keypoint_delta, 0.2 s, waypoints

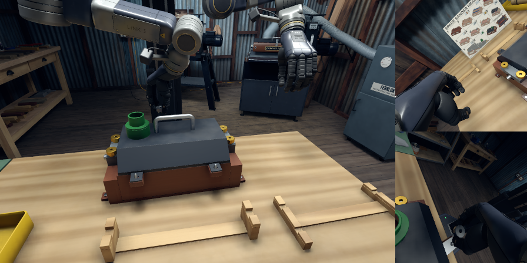R -114 242 590, 0 100 0, -73 0 68, 22, tips 16 28 124, 24 64 125, 6 65 125, -10 43 56, -22 42 51. L 243 163 564, 0 100 -1, -4 1 100, 34, tips 15 -23 124, 21 -71 125, 4 -71 125, -12 -72 121, -28 -74 110. Base. Camera 397, 0 48 88, 100 0 0

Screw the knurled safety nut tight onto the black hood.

R520508505495500519506500482t501517495i498492498m500491497r500500500l501500500 L500500500501499496500499505t500501500m500501500r500500500l500500500 B500500500
